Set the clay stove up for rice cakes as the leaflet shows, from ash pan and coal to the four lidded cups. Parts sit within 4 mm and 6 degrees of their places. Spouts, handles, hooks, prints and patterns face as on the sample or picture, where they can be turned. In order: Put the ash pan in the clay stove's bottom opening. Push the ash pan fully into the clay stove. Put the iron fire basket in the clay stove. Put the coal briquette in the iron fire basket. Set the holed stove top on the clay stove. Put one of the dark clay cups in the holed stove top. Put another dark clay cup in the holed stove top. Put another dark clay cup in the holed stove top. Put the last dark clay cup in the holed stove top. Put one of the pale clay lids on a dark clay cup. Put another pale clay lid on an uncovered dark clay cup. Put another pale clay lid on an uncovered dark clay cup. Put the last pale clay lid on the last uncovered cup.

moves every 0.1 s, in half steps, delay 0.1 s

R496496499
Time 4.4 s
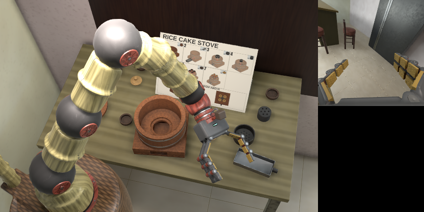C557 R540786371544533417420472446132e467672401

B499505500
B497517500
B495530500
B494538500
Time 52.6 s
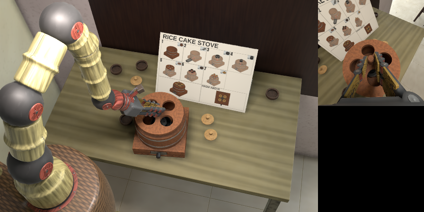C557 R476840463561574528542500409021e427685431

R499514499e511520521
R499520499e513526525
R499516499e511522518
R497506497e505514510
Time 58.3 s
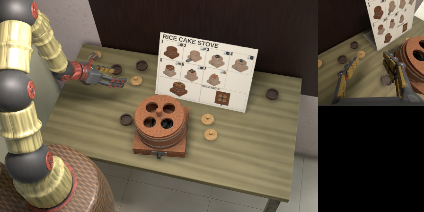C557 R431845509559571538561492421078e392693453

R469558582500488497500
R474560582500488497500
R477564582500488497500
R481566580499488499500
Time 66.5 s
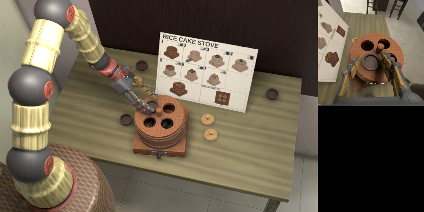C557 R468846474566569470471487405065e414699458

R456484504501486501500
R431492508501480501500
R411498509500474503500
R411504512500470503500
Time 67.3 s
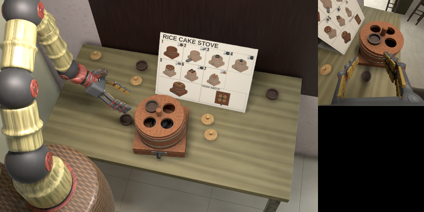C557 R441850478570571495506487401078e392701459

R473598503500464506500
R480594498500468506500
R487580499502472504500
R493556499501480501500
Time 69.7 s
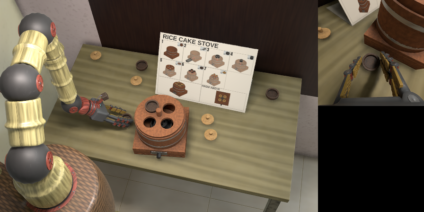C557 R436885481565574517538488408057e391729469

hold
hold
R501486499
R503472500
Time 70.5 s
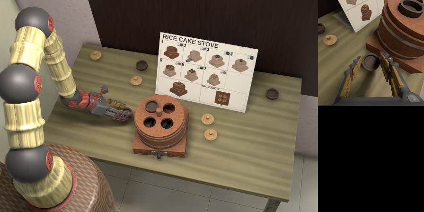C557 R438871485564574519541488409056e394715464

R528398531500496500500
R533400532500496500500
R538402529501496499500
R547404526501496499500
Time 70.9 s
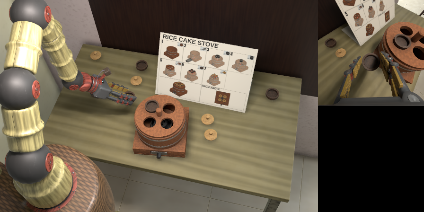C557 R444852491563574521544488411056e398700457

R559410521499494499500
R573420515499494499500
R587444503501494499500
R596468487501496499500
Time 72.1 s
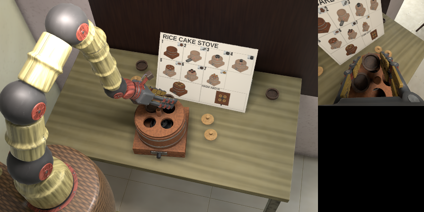C557 R486841472561574529554489416056e431688431

R501504484
R498500493
hold
hold
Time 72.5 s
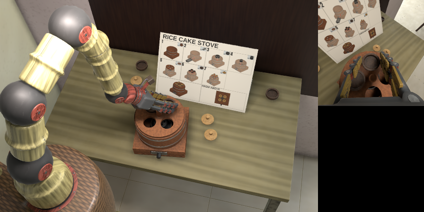C557 R486842470561574529554488416056e432689431

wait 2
R500506500
R501518501
R501524501
R501520499501500499500
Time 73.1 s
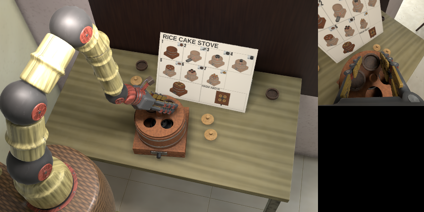C557 R486845471561574529554488417056e433692433

R500510497
hold
hold
hold
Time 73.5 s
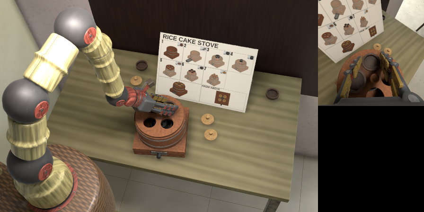C557 R486847471561574529554488416056e434694434

R500498497500500500510
R500498497500500500509
hold
hold
hold
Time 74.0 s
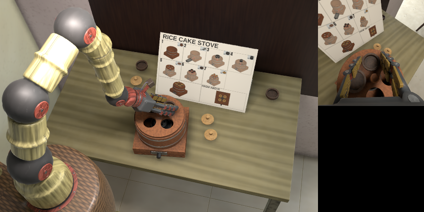C557 R486847471561574529554488416066e434694435

hold
hold
hold
R500486497
R499476501500500500512
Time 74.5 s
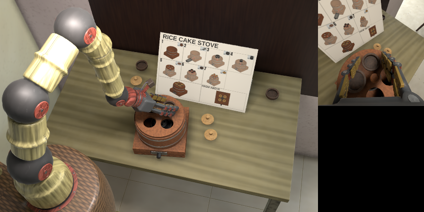C557 R486847471561574529554488416065e434694434

R491474519
R482478538
R473480562501500499500
R465480581
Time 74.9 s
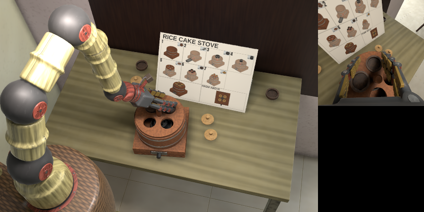C557 R484842477561574529554488416065e428690436

R459482590500498497500
R460482596
R458486594501500499500
R459488593504500498500
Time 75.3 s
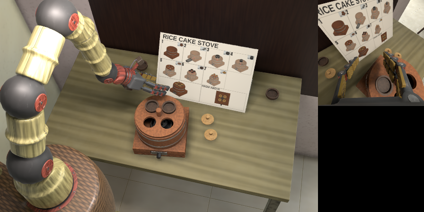C557 R476840495562573529554487417077e421690443

R459494593
R462502593501498499500
R462520590501498499500
R463538585503498497500
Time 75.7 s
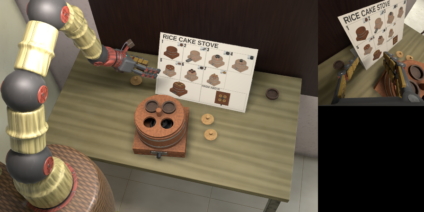C557 R466840518564571529553487416077e411697455

R467552578
R470560572
R471568565504498498500
R472572561
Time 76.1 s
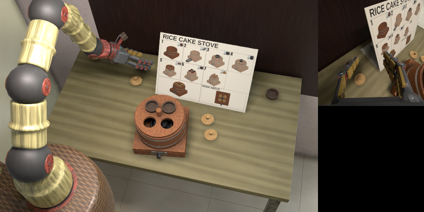C557 R458852536564570530553487416077e406713467

R473576559503498497500
R476574556
R480570546
R485556538504498498500
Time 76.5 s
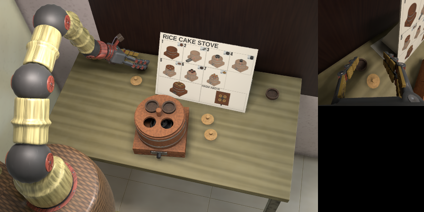C557 R453867548566569530553486416077e402728474

R490538523
R494520513
R499506504
hold
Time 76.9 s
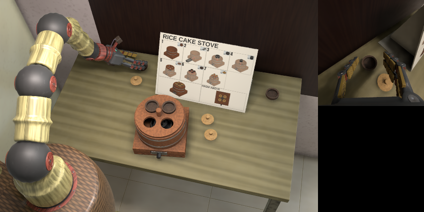C557 R450877554566568532554487417077e400740477

R503496497
hold
hold
R504500498
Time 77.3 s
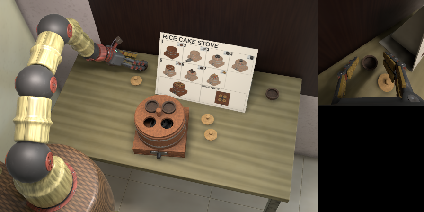C557 R450878555566568532554487417077e400740477

R506506500
R507518501
R506524503
R504522501
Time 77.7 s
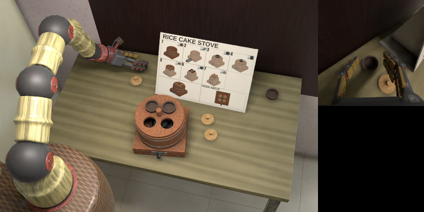C557 R451880555566568532554487417077e401743478

R501512499500500500473
R500506494
R500500497
hold
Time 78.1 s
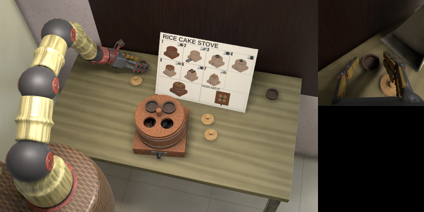C557 R452884556566568532554487417077e401747478

hold
hold
hold
hold
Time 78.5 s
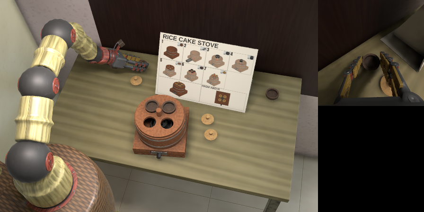C557 R452885556566568532554487417056e401747479

hold
R501486496500500500494
R501474493500502500500
R506452481500508500500
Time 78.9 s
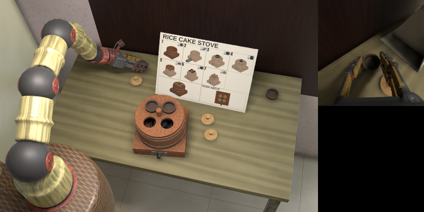C557 R452883556566568532554487417055e401745478

R511436464500514500500
R517422451500520500500
R520412442500524500500
R521408438500526500500
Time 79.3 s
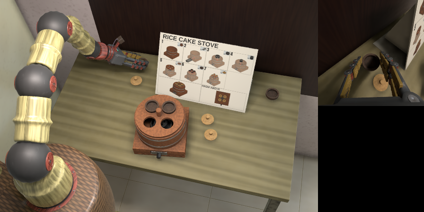C557 R454870548569568525544487411055e402730475

R524408435499526499500
R523412432499528499500
R523412432499528499500
R525414431499528499500
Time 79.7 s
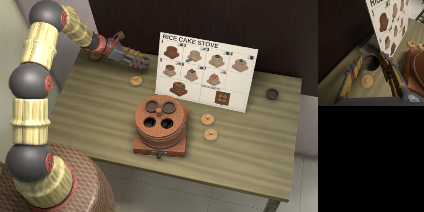C557 R459851534572568512527488404055e403713468

R526416426500528500500
R526420424500530500500
R527422419497530500500
R527428416497530500500
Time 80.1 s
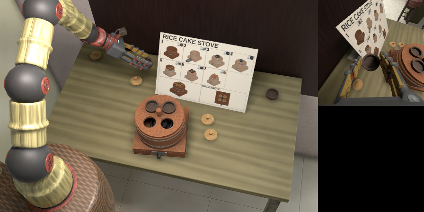C557 R463836521573568499510488401055e404702462

R528432412499530499500
R531440409499530499500
R532448405500530500500
R533462398500528500500
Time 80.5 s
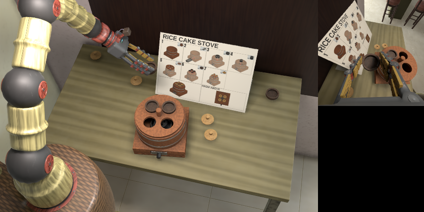C557 R469822503571568483489487401055e408690453

R533476395497528500500
R534490393497528500500
R534504396499528499500
R533520398499530499500
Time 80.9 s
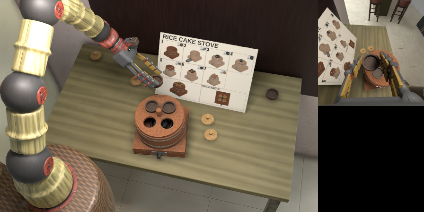C557 R477818479565569468467487406055e415683444

R529534402500532500500
R525556415500534500500
R521570432500534500500
R512576454499528501500
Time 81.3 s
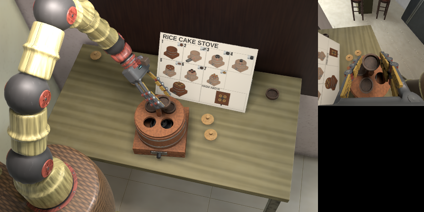C557 R483828460555569453445487417055e426691446

R507568474500520500500
R502548489501514499500
R498528493501508499500
R498510496
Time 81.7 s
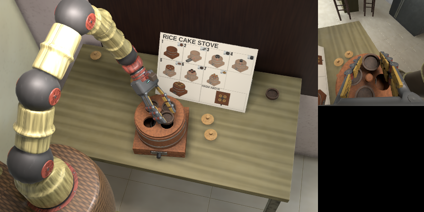C557 R485841456548568445434487426055e430699451

hold
hold
hold
R501508496
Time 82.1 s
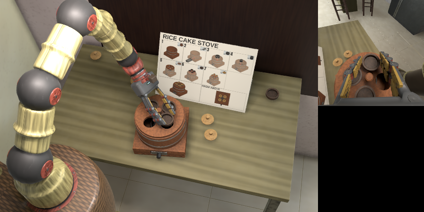C557 R484842455548568445434487426055e431701451

R501518493
R501522493
R501518496
R500510497
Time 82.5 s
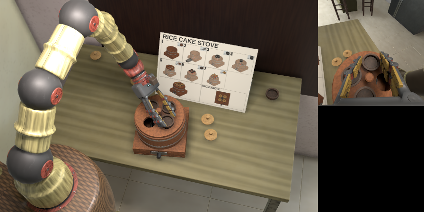C557 R485846455548568445434487426055e432703452

hold
hold
hold
R501498496501500501510
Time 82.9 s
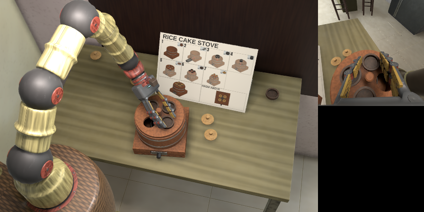C557 R484847455548568445434487426055e432705453

hold
hold
hold
hold
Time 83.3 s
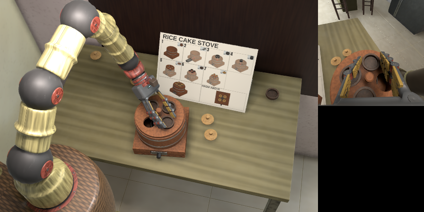C557 R485847455548568445434487426061e432705453

hold
hold
hold
R501486499
R506476500500498500512
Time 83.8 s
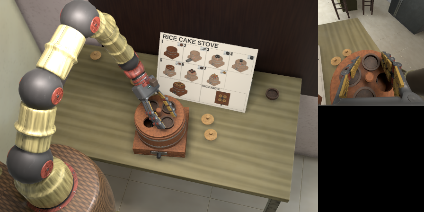C557 R485847455548568445434487426065e432704453

R517476508500492500500
R532484515500484500500
R551490527499474499500
R566492535499468499500
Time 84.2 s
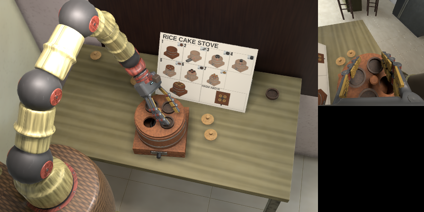C557 R491843459554568451443487419069e433702451

R570494539501464499500
R573492542501460499500
R573492542501460499500
R574490543501460499500
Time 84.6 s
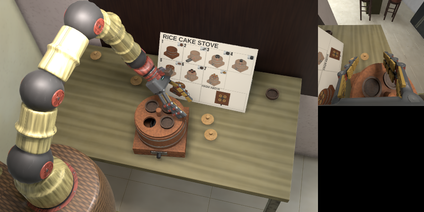C557 R505842467565568465464486408077e436702449

R574492543501460499500
R573492542501460499500
R573492542501460499500
R573490542501460499500
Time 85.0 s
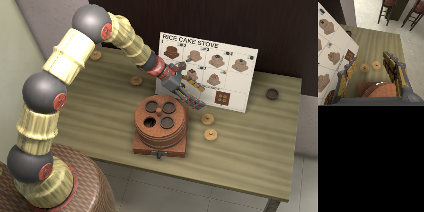C557 R523841478573567487495486401077e443703444

R573492542501460499500
R573492542501460499500
R573492542501460499500
R570490542501462499500
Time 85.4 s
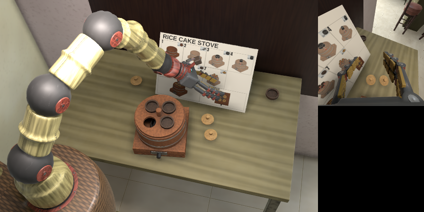C557 R537840486574567506520486403077e449704440

R563492538503464500500
R553492531503470500500
R536494519501478499500
R519494512501486499500
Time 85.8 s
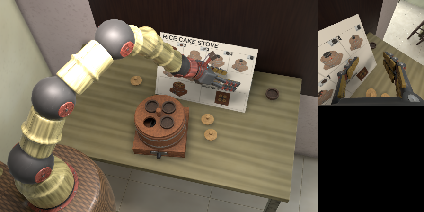C557 R551839495571566525544486411077e458708434

R507496504
hold
hold
hold
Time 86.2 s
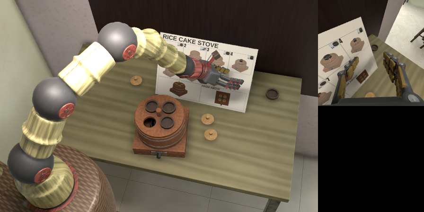C557 R552839495570566527546487412077e458708433

hold
hold
R496496499
R494496500
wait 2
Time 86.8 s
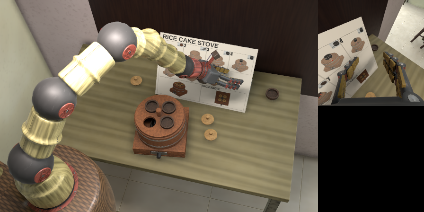C557 R552839496570566527546487412077e458708434

hold
B500496500
B501484500
B503468500
B504457500
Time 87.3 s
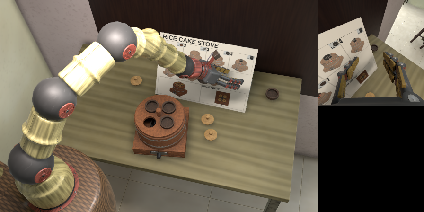C557 R554838494571566527546486412077e464708430

R511502491 B504454500
B503460500
B502473500
hold
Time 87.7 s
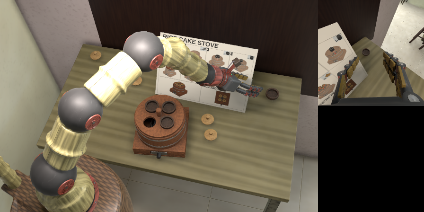C557 R573840484570566527546487412077e479708423

hold
hold
hold
hold
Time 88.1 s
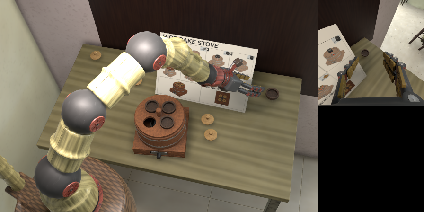C557 R571838486570566527546486412077e478708423

hold
hold
hold
hold
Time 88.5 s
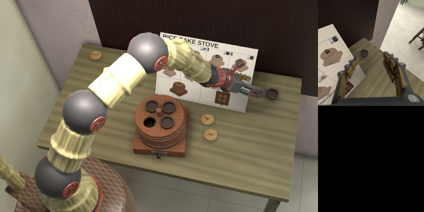C557 R573839484570566527546487412077e479708423

R506498500499498501500
R518504500497494503500
R537512501495490506500
R552518502493484507500
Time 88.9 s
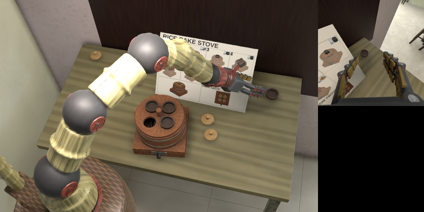C557 R575840485568568528549486414077e482710422

R570526506493478510500
R577536510492474512500
R577546516495470509500
R569556522497468506500
